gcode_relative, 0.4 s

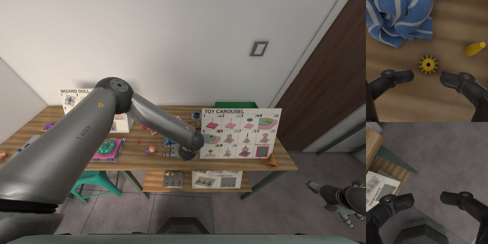R 268 -600 75, 25 -37 -89, -82 -57 0, 32, tips 0 -25 129, 23 103 129, 0 24 131, -23 100 131. L 518 7 46, 53 11 -84, 10 -99 -7, 32, tips 0 26 129, 23 -95 135, 0 -24 131, -23 -102 129. Base. Head 0 46. Camera 134 -3 679, 69 0 -72, 0 -100 0

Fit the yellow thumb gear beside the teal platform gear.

T1 G91 G1 X0.0 Y0.0 Z0.0 A0.0 B0.0 C0.0 S32.0
T2 G91 G1 X14.6 Y1.9 Z-25.3 A0.1 B0.0 C0.0 S31.3
